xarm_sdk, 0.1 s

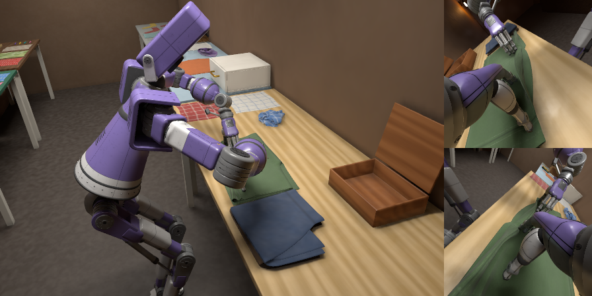R 356 -124 21, 0 1 -100, 1 100 1, 96, tips 15 -12 123, 21 105 124, 4 106 125, -13 106 122. L 408 145 21, 0 0 -100, 1 100 0, 96, tips 15 12 123, 21 -106 124, 4 -106 125, -13 -107 122. Base. Camera -20 -1213 820, 24 84 -49, 95 -31 -5
right.set_servo_cartesian([356.1, -124.4, 21.4, 179.6, 0.0, 179.2])
right.set_gripper_position(850)
right.move_thumb(15.2, -12.4, 123.0)
right.move_index(20.8, 104.9, 124.4)
right.move_middle(4.3, 106.0, 125.5)
right.move_ring(-12.7, 106.4, 122.0)
left.set_servo_cartesian([408.2, 144.6, 21.1, -179.8, 0.0, 179.6])
left.set_gripper_position(850)
left.move_thumb(14.9, 12.4, 122.6)
left.move_index(21.1, -105.7, 124.2)
left.move_middle(4.0, -106.5, 125.4)
left.move_ring(-12.8, -107.2, 122.0)
base.move(0.0, 0.0, 0.0)

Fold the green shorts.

right.set_servo_cartesian([342.8, -124.4, 21.5, 179.7, 0.0, 179.3])
right.move_thumb(15.0, -13.1, 122.8)
right.move_index(20.9, 107.3, 123.4)
right.move_middle(4.3, 106.2, 125.4)
left.set_servo_cartesian([395.5, 144.6, 21.1, -179.7, 0.0, 179.7])
left.move_thumb(15.2, 12.5, 123.6)
left.move_index(21.0, -105.3, 124.5)
left.move_middle(4.1, -106.3, 125.3)
